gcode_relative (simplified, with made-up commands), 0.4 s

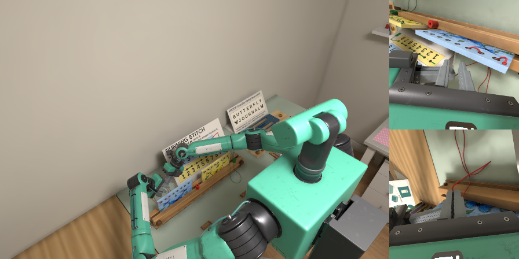R 654 174 140, 0 62 -79, -1 -79 -62, 3. L 616 198 163, 0 -62 -79, 0 79 -62, 18. Base. Camera -138 554 1279, 60 -45 -66, -63 -77 -5

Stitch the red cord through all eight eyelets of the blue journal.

T1 G91 G1 X-27.3 Y-0.4 Z0.4 A0.0 B-0.3 C0.4 S0.0
T2 G91 G1 X-44.9 Y3.1 Z6.3 A0.3 B-0.1 C0.1 S17.6
